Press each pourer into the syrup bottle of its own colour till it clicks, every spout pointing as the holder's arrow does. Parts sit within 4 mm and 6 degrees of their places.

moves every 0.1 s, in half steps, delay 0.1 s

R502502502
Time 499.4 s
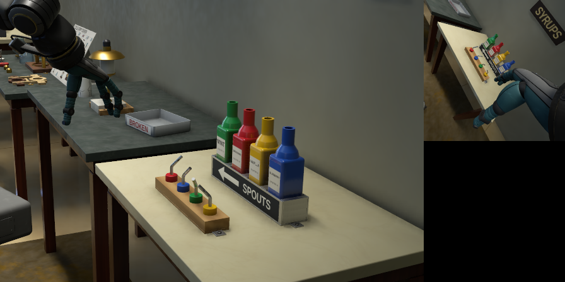C516 R448566514500600500569500572081t513490603i518589604m503590605e360529521

hold
Re506490517
hold
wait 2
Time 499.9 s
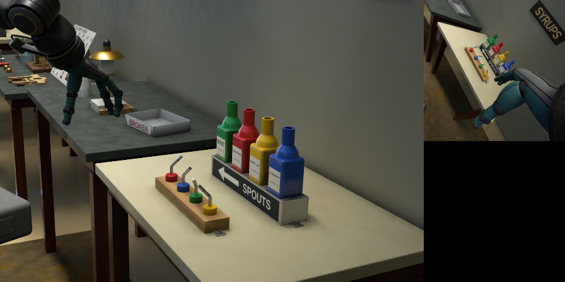C516 R448566514500600500569500572081t513490603i518589604m503590605e361527523

hold
B503499495
B512495482
R504504502 B523490465
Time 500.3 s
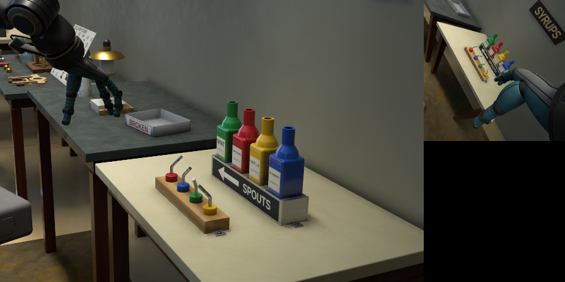C516 R448566513500600500570500571081t513490603i518589604m503590605e361527524

B533486450
B541483440
B544481434
B544480434
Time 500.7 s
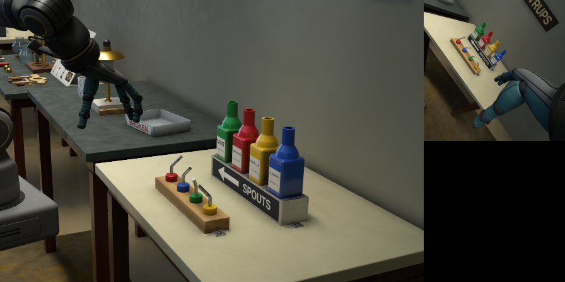C516 R459566506500600500580500559081t513490603i518589604m503590605e372527529

B540482439
B534485448
B525490463
B513495480
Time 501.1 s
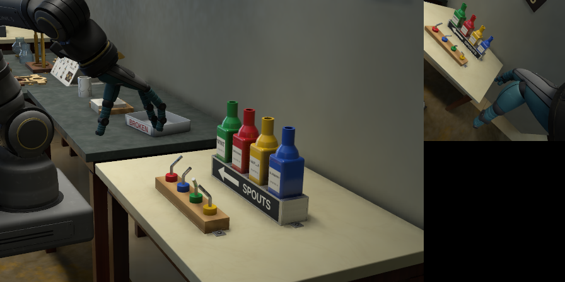C516 R469567495500600500590500544081t513490603i518589604m503590605e389527533

hold
hold
hold
hold
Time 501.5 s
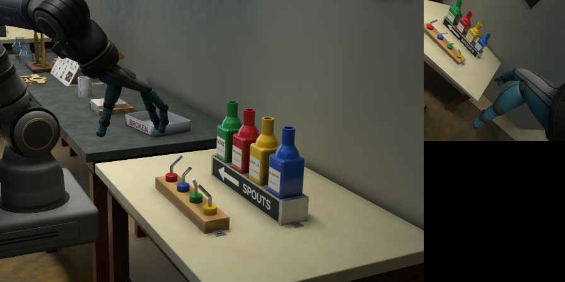C516 R468566494500600500590500543081t513490603i518589604m503590605e390527534

hold
R505498505496496501500
R512490515490488501500
R523480531478474502500e520486522
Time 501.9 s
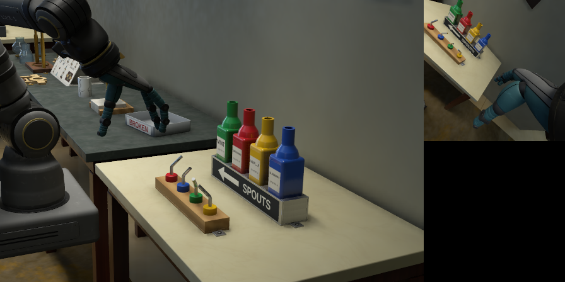C516 R469566495500600498589501545081t513490603i518589604m503590605e390527534

R534472551468458504500e532480537
R545470571459444509500e546474548
R557476591454430514500e557476551
R567486607453416518500e568478557
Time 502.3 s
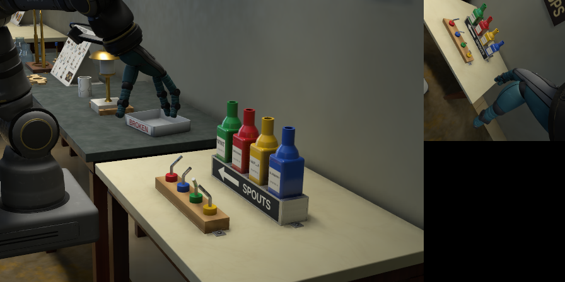C516 R475560504500597478574515566081t513490603i518589604m503590605e395524539

R576506625455402524500e582482561
R579530639460392529500e591488563
R577556645468386535500
R568580650479382540500
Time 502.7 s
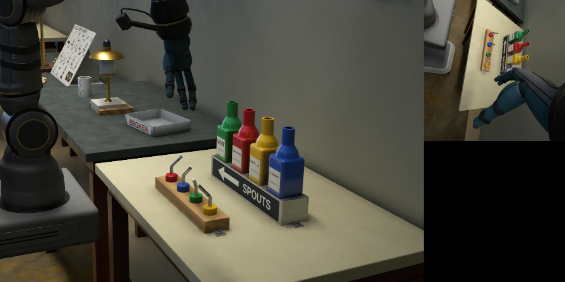C516 R489561526508588453519545587081t513490603i518589604m503590605e408521550

R555600649493380545500e605518545
R540612645506384546500e602528534
R522616635518390547500e596534521
R508608626528400544500e586538515
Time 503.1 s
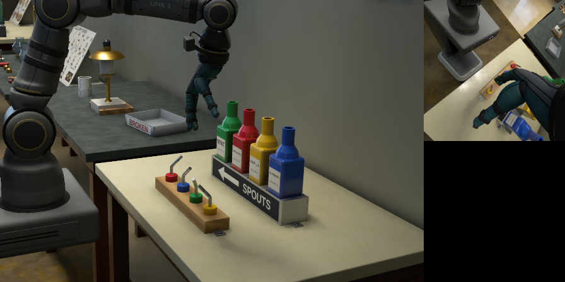C516 R498579553517590459444543570081t513490603i518589604m503590605e428523559

R494598611533412541500e574538508
R485582595536424536500e563536502
R483564579535438530500e549530500
R483546560531454523500e537524499
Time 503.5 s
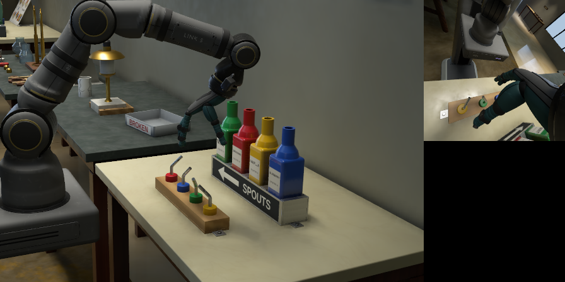C516 R497596574508599486406512533081t513490603i518589604m503590605e442530561

R488530540522470515500e524516496
R493518520515484509500
R498508509
hold
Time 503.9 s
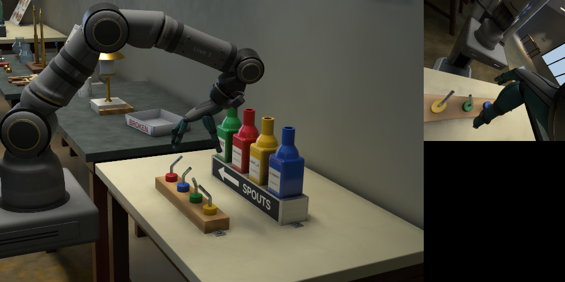C516 R494602581500600500401500516081t513490603i518589604m503590605e448534561

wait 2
R499502498
hold
R499508498t500505501i500495501m500495500
R500518500t500510501i500490501m500489500
R500536500t500511501i500488501m500488500
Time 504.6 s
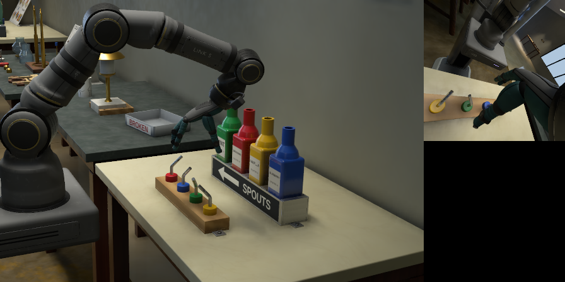C516 R494602581500600500401500516081t513492604i518586605m503587605e448535561

R500560500499500498500t500513500i500488500m500488500
R498582501t500512500i500489500m500488500
R498594501t500503500i500499500m500499500
R500596500t501515499i500491499m500494499
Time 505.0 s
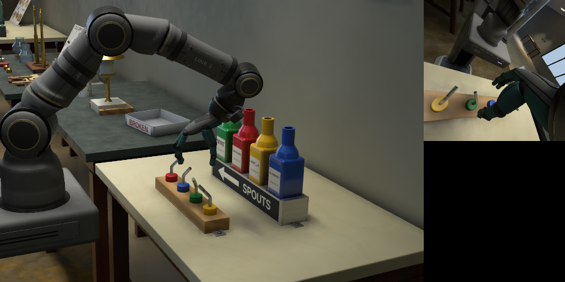C516 R494613581500600500401500516053t513507605i518571606m503572605e452537561

R500586500t500504500i500497500m500497500
R500570500t500511499i500493499
R500548500t499498500i500500501m500497500
R500530500i500501500
